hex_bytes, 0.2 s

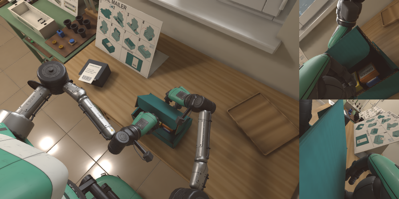R 26 810 448, -16 97 18, -64 -24 73, 16, tips 15 31 124, 24 62 125, 6 63 125, -10 40 66, -21 39 60. L -51 775 324, 17 96 24, -59 29 -75, 0, tips 15 -41 124, 22 -51 126, 4 -49 124, -12 -51 122, -27 -53 109. Base. Camera 870, -8 86 51, 100 9 0

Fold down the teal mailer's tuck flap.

800800800800800800D648008008008008008008008008008008008008008008007F68B67D575F806805FFF800800800800800800800800800800800800800800800800800800
